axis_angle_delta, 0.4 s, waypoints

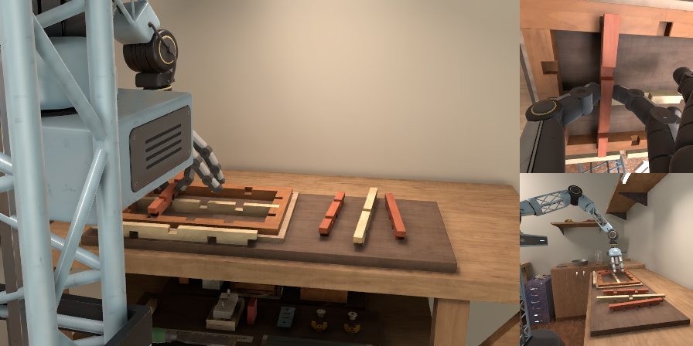R 742 158 910, 5 -12 -99, 13 -98 13, 9, tips 0 -18 175, 30 94 176, 0 15 177, -30 101 174. Base. Camera -465 -375 1308, 93 26 -27, 28 -96 1

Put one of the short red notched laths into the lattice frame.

position: -0.1 0.0 -1.0; rotation: -0.32 -0.95 -0.01 0.1; gripper: 0.0; thumb: 0.0 2.4 -1.2; index: 0.0 0.0 0.0; middle: 0.0 -3.7 -2.1; ring: 0.0 0.6 -0.4
base: 0.0 0.0 0.0
